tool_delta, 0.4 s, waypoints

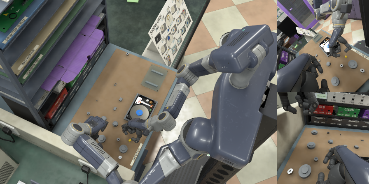R -7 1433 538, -33 86 -38, -75 0 66, 15, tips 17 26 106, 17 68 108, 6 44 74, -9 40 66, -21 39 59. L -136 1319 512, 0 100 0, -58 0 -81, 10, tips 17 -29 106, 18 -65 107, 6 -43 74, -10 -40 66, -21 -39 60. Base. Camera 2359, 2 88 48, 100 -3 0

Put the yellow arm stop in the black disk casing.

R497500505500500500501t499498500i500497500m500499500r499500500l500500500 L500500500t500500500i500500500m500500500r500500500l501500499 B500500500
